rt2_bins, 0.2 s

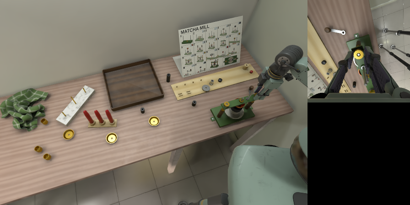R 600 -55 162, 0 -1 -100, -99 -13 0, 28. Base. Camera 30 364 941, 50 8 -86, 14 -99 -1

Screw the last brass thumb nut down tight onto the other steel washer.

0 128 128 128 128 128 128 171 128 128 128
